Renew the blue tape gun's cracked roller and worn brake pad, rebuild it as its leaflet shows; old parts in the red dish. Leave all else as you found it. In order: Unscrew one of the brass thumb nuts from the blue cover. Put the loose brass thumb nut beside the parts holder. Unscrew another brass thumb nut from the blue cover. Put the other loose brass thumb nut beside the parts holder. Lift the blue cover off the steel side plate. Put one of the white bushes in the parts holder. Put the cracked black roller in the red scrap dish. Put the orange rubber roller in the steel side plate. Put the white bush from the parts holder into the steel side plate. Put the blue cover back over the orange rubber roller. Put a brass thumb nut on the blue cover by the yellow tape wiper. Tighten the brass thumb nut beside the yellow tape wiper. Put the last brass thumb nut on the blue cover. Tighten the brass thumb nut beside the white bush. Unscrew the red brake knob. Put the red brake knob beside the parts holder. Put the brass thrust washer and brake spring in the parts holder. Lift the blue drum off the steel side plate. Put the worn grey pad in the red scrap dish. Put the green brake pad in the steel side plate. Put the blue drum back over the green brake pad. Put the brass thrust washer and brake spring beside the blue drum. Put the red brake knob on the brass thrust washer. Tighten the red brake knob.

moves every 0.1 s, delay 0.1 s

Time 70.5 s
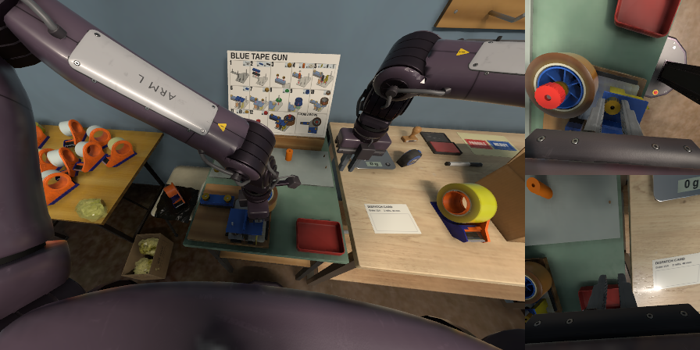C553 R561608333500600500599500489016e603522273 L495628306500600500517500401023e437511301 E506553

L499499499500441500500e493512508
L499499499500441500500
L499499499500442500500
L499499499500442500500e494512506
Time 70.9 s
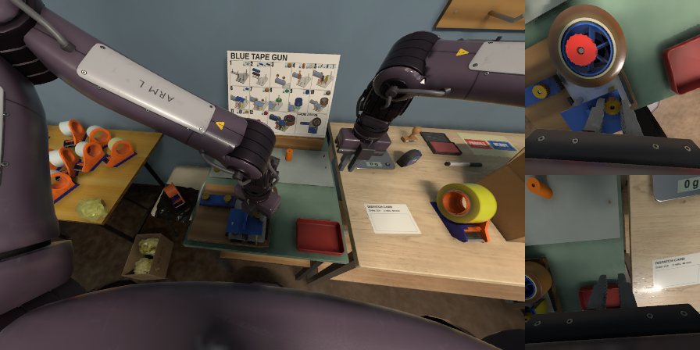C553 R561608333500600500599500489016e603522273 L495628306500600500588500452023e433516305 E506553

L499499499500442500500
L499499499500441500500
L499499499500441500500e496512506
L499499499500442500500
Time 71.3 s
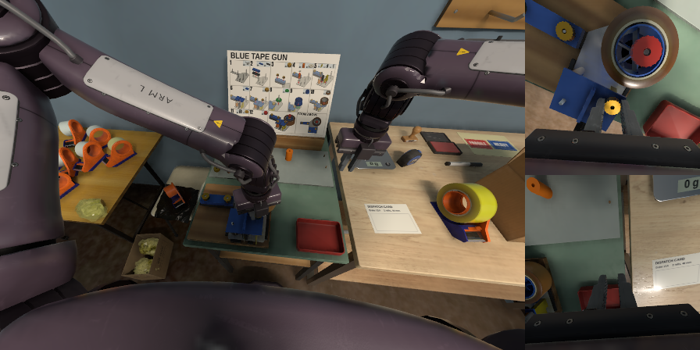C553 R561608333500600500599500489016e603521273 L495628306500600500592500538023e430522308 E506553

L499499499500442500500e496511505
L499499499500441500500
L499499499500441500500e496511504
L499499499500442500500
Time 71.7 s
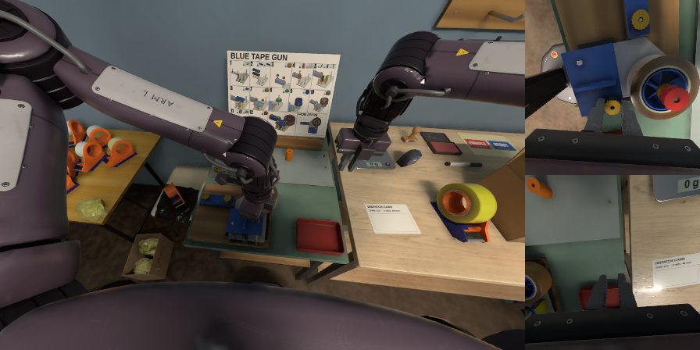C553 R561608333500600500599500489016e603521273 L495628306500600500527500596023e429527310 E506553

L499499499500442500500
L499499499500441499500e496510503
L499499499500441500500
L499499499500446500514
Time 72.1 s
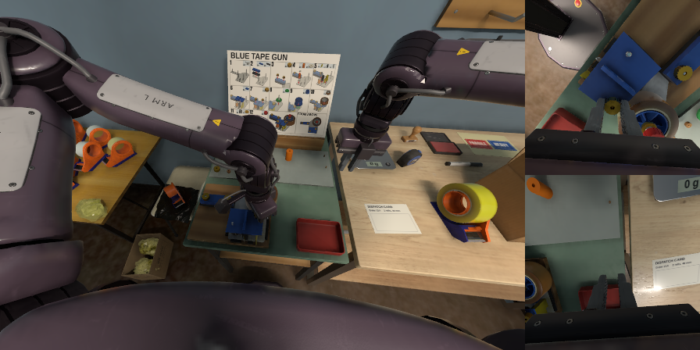C553 R561608333500600500599500489016e603521273 L495628306500600500442500582023e427532311 E506553

L499499499500466499507
hold
L499499499500499500500
L499499499500500500500
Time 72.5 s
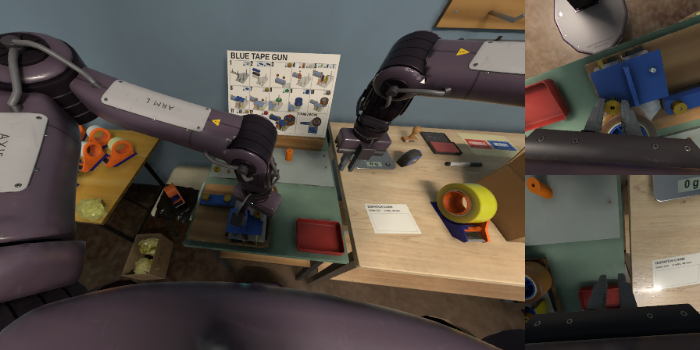C553 R561608333500600500599500489016e603521273 L495628306500600500414500551023e426535312 E506553

hold
hold
hold
L499500499500504500500
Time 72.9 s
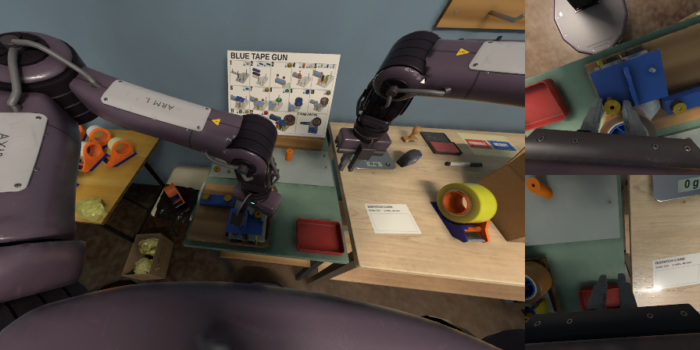C553 R561608333500600500599500489016e603521273 L495628306500600500414500551030e426535312 E506553

L500500499500524500500e502493498
L500500499500545500500
L499499498500553500500
L499499499500555500500e503490497
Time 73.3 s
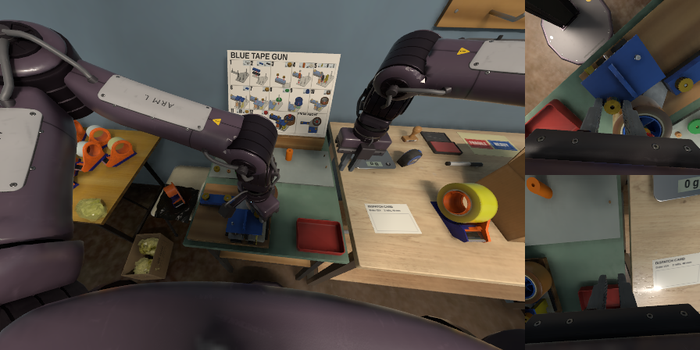C553 R561608333500600500599500489016e603521273 L496628306500600500446500584030e427532312 E506553

L499500499500556500500
L499499499500555500500
L499499499500555500500e504489496
L499499499501555500500
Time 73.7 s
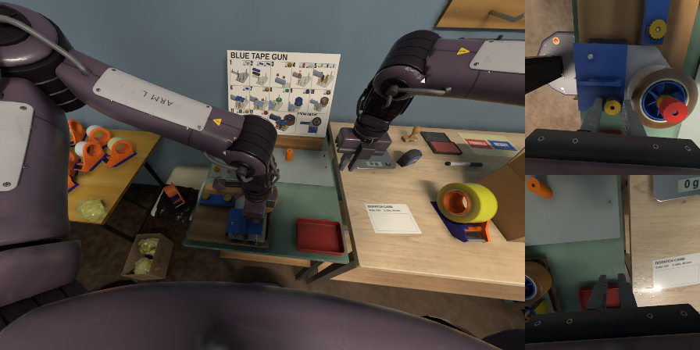C553 R561608333500600500599500489016e603521273 L495628306500600500527500596030e428528310 E506553

L500499499501555500500e505489496
L500500499500555500500
L499500499500555500500e504489496
L499500499500555500500
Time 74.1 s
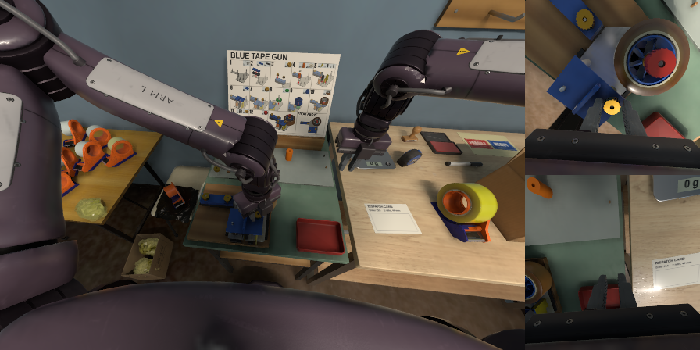C553 R561608333500600500599500489016e603521273 L496628306500600500590500543030e430523308 E506553

L499499499500556500500e505488494
L499499499500555500500
L499499499500555500500
L499499499500555499500e506488494
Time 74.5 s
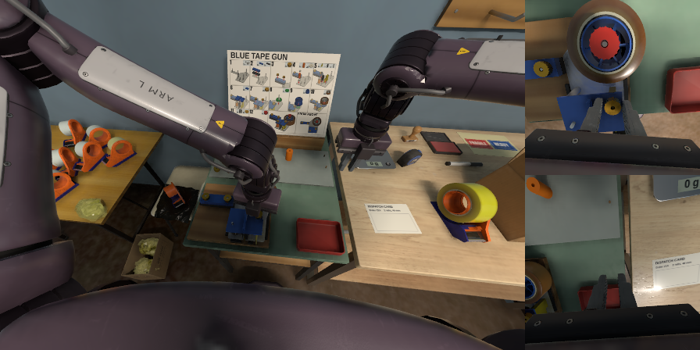C553 R561608333500600500599500489016e603521273 L495628306499600500592501461030e433518306 E506553

L499500499500555499500
L499499499500555500500
L499499499500556500500
L500499499500555500500e509489492
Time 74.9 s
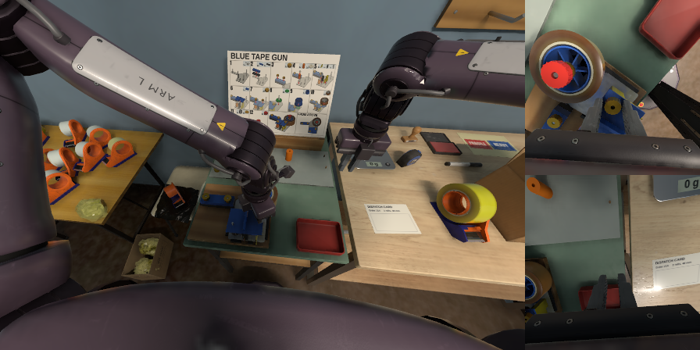C553 R561608333500600500599500489016e603522273 L495628306500600500531500405030e435513303 E506553

L500500499500555500500
L499500499500555500500
L499499499500555500500e510489491
L499499499500555500500
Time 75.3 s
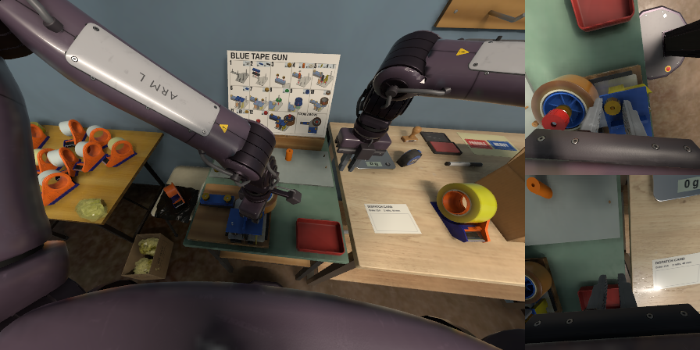C553 R561608333500600500599500489016e603521273 L495628306500600500450500414030e439508299 E506553

L499499499500555500500
L499499499500551499484e510491491
L499500499500532499500
L499500499500511500500
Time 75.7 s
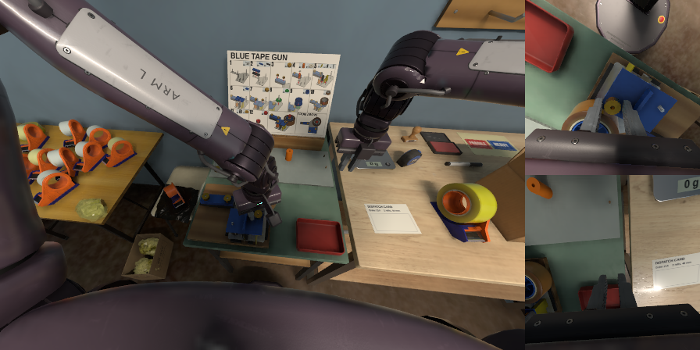C553 R561608333500600500599500489016e603522273 L495628306500600500404500474030e443503295 E506553

hold
L499499499
hold
hold
